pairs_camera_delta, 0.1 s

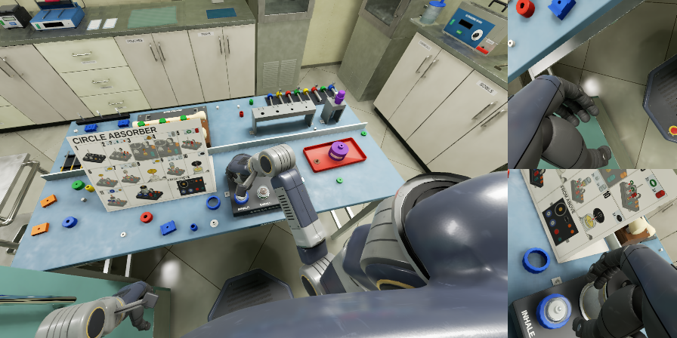R -46 44 669, -1 55 83, -78 -52 34, 45, tips 15 17 125, 24 76 126, 6 76 125, -10 40 66, -22 40 60. L -279 382 520, 15 86 49, 28 44 -85, 40, tips 15 -19 124, 21 -74 125, 4 -74 126, -12 -75 122, -27 -77 109. Base. Head -18 56. Camera 738, 0 -55 -83

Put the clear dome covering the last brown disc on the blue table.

R: position x=+45 y=-6 z=-1 rotation rx=+0.0 ry=+5.3 rz=+6.9 grip=-1 thumb thumb_x=+0 thumb_y=+1 thumb_z=+0 index index_x=+0 index_y=+0 index_z=+0 ring ring_x=+0 ring_y=+0 ring_z=+0 little little_x=+0 little_y=+0 little_z=+0 | L: rotation rx=-0.1 ry=+0.0 rz=+0.0 grip=+1 thumb thumb_x=+0 thumb_y=+1 thumb_z=+0 index index_x=+0 index_y=+1 index_z=+0 middle middle_x=+0 middle_y=+0 middle_z=+0 ring ring_x=+0 ring_y=+0 ring_z=+0 little little_x=+0 little_y=+0 little_z=+0 | base forward=+0 left=+0 turn_left=+0.0
